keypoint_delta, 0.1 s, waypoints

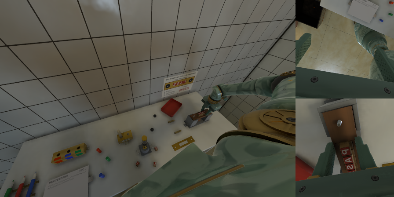R 430 596 450, 0 100 2, 36 2 -93, 36. L -550 37 -57, 0 100 0, 85 0 52, 110. Base. Head -31 45. Camera 1487, 0 71 70, 100 0 0

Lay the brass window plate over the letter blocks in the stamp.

R491480491489500520507500476 L500500500500500500500500500 B500500500 E503500
